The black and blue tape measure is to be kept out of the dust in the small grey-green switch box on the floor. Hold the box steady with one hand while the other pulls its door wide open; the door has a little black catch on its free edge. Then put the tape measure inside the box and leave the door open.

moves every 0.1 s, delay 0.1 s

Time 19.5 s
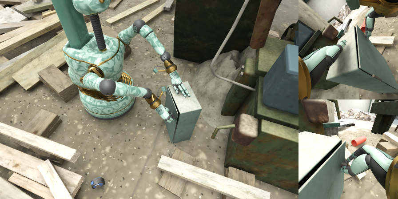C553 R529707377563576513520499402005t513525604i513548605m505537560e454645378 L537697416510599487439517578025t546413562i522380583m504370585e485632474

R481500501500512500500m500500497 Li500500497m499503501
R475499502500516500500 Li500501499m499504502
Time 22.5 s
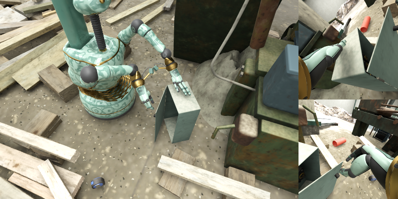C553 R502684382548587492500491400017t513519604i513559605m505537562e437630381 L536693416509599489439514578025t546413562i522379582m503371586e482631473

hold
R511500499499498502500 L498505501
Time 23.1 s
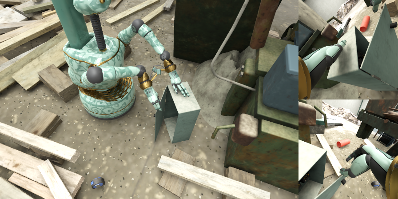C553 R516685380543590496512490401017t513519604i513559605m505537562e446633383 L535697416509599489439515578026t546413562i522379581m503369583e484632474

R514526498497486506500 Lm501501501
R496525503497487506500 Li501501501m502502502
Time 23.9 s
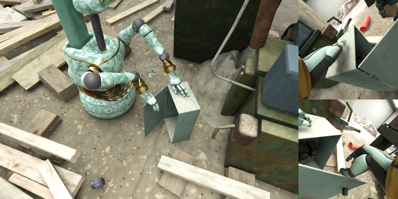C553 R505696387525597502551488415016t513519604i513559605m505537562e441635377 L535697416510599488439515578026t546413562i523379580m503369582e484631474

R479500527498486508500t499499500 Li500503503
R482500529498486508500 Li500502502m503505506
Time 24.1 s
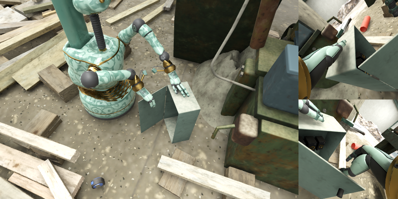C553 R499696393519598503561490421015t513520605i513559605m505537562e438633378 L535697416510599488439516577026t546413562i523379580m503369583e484631474

R485500531498486508500 Li500502502m503506507
R489500533498486508500 Li500500501m503507508
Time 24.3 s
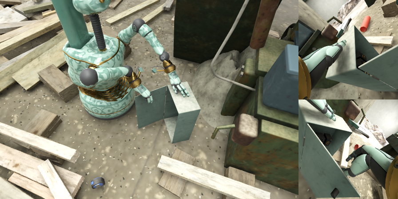C553 R494696401511599502571494430016t512520605i513559605m505537562e438630381 L535697416510599488439516577026t546413562i523380581m503369583e484631474

R493500534498487507500
R496500533498488506500t500498500 Li500501502m503507508
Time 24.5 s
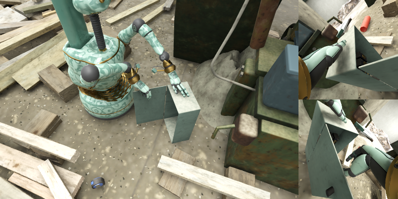C553 R493696407507600501577496436016t512520605i513559605m505537562e438629382 L535697416510599488439516577026t546413562i523379581m503369583e484631474

R499500530498490505500 Lm502508508
R501500524499494503500 Lm502508509
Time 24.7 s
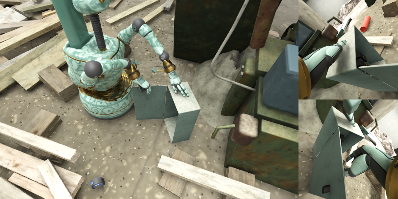C553 R492696414502600500582498443016t512519605i513559605m505537562e441627386 L535697416510599488439516577026t546413562i523379581m504370584e484631474

R501500517500497502500
R501500509 Li499501500m502508509
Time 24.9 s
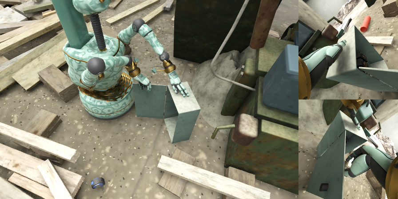C553 R492696419500600499584499446017t512518605i513559605m505537562e444627390 L535697416510599488439516577026t546413562i523379582m504370584e484631474

Li499500500m502508508
Rt501500500 Li499501501m502509509
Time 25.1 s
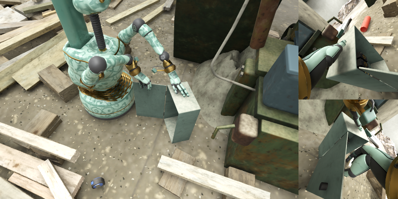C553 R492696420500600499585500447017t512518605i513559605m505537562e445626392 L535697416510599487439516577025t546413562i522379581m504370585e484631474

hold
R500500498 L498502501i500501501
R498500488499502501500 L498495501
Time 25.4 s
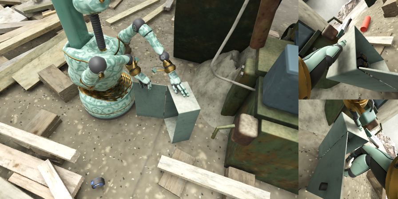C553 R492696420500600499585500447017t512518605i513559605m505537562e445626392 L535697416510599487439516577025t546413562i522380582m504370585e484631474

R496502476498504503500t501501500 L498486501
R494503463496505505500t500501500 L498476502i500499499
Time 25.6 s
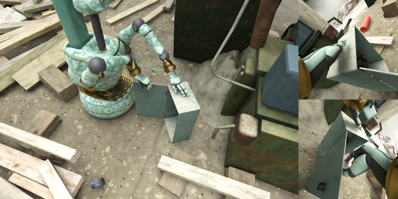C553 R492696418499600499584500446017t513518605i513559605m505537562e444627390 L535696416510599488439516578024t546413562i522380582m504373587e483631474

R492504454494506506500 L496469504m500499499
R490507451494506506500 L492469509m499494494
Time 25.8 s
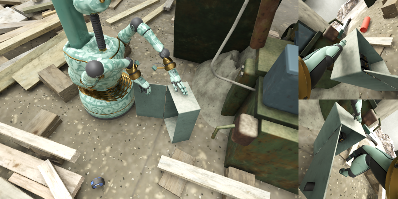C553 R491697410495600497582502443017t513519605i513559605m505537562e441628386 L535691417509599488439515578021t546413562i522380582m505378593e481629474

R488510451494506507500 L490471513m498493493
R484515453493507507500 L491478513
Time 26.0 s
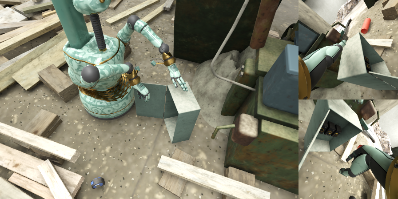C553 R489699398490599493579504439016t513519605i513559605m505537562e438630381 L533684418509599489439514578022t546413562i522379581m505376591e477626475

R480520455493507507500e490516481 L494486509
R477524459493507507500e491517482 L497493505
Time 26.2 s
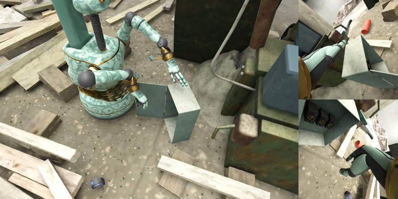C553 R485702388484598490576505435016t513519605i513559605m505537562e435633376 L531679421509599489439514578025t546413562i522379581m504372587e474624478

R475527462493507507500e493516485
R474528464494507507500e494517486
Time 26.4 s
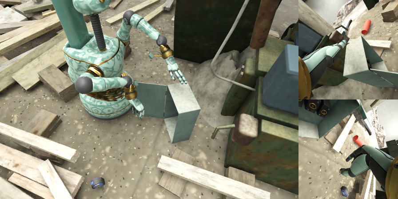C553 R479709376477596485571506430016t513519605i513559605m505537562e431638370 L530677422509599489439514578025t546413562i522379581m504371586e472623479

R473529465494507507500
R473529465493507507500
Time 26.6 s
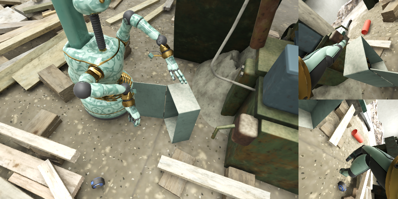C553 R473715368471594483567507426016t513519605i513559605m505537562e429642367 L530677422509599489439514578025t546413562i522379581m504371586e472623479

R473529465493506506500
R474529465494506506500
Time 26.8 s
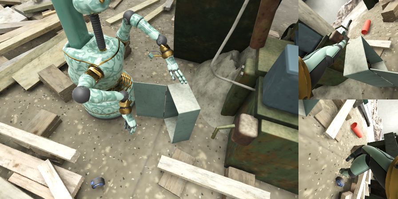C553 R468720362467592481563507423016t513519605i513559605m505537562e429644366 L530677422509599489439514578025t546413562i522379581m504371586e472623479

R474530465494507507500 L499500501
R473530464493507507500e500521491
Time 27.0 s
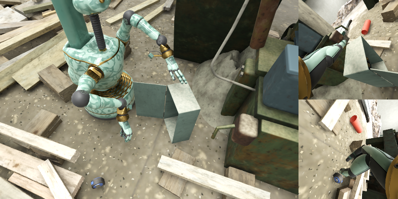C553 R462726354462590479559507420016t513519605i513559605m505537562e427648364 L530677422509599489439514578025t546413562i522379581m504371586e473623479

R473529464493506507500e500521492
R473529464494506507500e503522494
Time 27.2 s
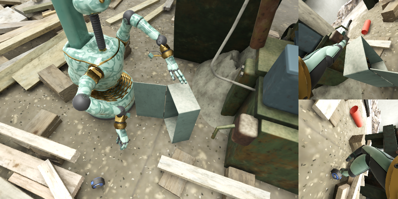C553 R455735344454586477553506416016t513519605i513559605m505537562e427655361 L530677422509599489439514578025t546413562i522379581m504371586e472623479

R474529465494507506500e506522495
R474529465494507506500e509523496
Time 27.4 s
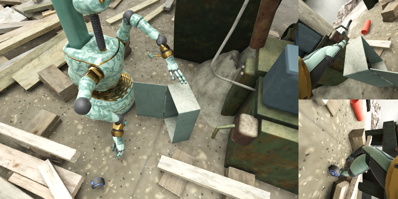C553 R450740338450583476550506414016t513519605i513559605m505537562e427657360 L530677422509599489439514578025t546413562i522379581m504371586e472623479

R474529464494506506500e510525497
R475528465494505506500e510529498
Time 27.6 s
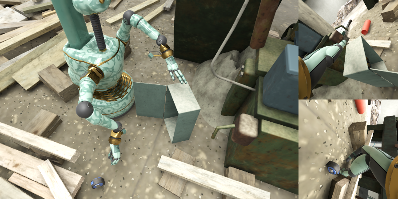C553 R444746331444580476545505411016t513519605i513559605m505537562e429662359 L530677422509599489439514578025t546413562i522379581m504371586e472623479

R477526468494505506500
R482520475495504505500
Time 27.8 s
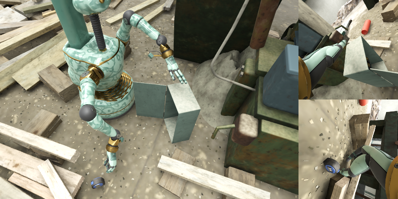C553 R438753323439576475541503409016t513519605i513559605m505537562e431668359 L530677422509599489439514578025t546413562i522379581m504371586e472623479

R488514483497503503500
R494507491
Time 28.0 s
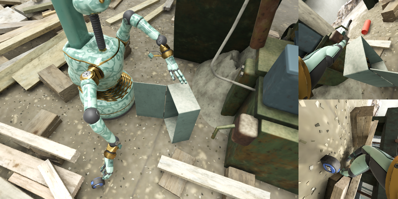C553 R434757317435572475537501407016t513519605i513559605m505537562e434674359 L530677422509599489439514578025t546413562i522379581m504371586e472623479

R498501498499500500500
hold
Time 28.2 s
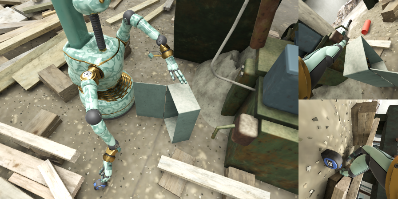C553 R432759315434571475536501407016t513519605i513559605m505537562e434676360 L530677422509599489439514578025t546413562i522379581m504371586e472623479

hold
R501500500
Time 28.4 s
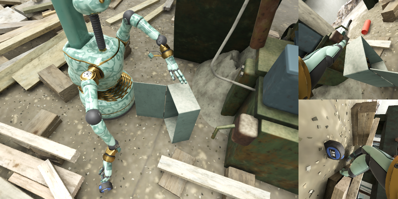C553 R432759315434571475536501407016t513519605i513559605m505537562e434676360 L530677422509599489439514578025t546413562i522379581m504371586e472623479

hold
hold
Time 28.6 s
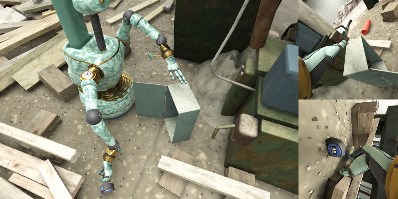C553 R432759315434571475536500407016t513519605i513559605m505537562e435676360 L530677422509599489439514578025t546413562i522379581m504371586e472623479

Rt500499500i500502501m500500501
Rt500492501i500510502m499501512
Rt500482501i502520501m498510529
